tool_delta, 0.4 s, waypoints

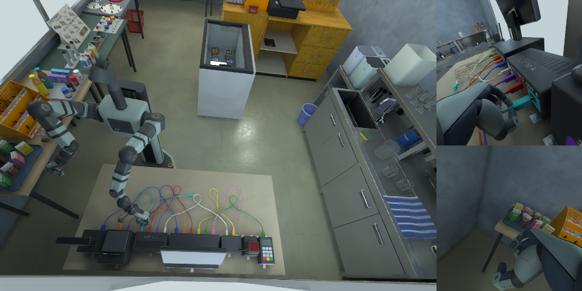R -842 1201 509, -6 91 -41, -99 0 13, 22, tips 14 15 91, 13 63 92, 5 36 62, -8 34 56. L -294 1302 256, 3 87 -50, -100 0 -6, 0, tips 14 -31 90, 16 -45 92, 5 -37 53, -9 -36 47. Base. Camera 1336, 10 83 55, 99 -12 0

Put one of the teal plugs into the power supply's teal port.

R500500500500500500501t500500500i500500500m500500500r500501499 L509503502500500500500t502487493i502513491m500500500r500500500 B500500500
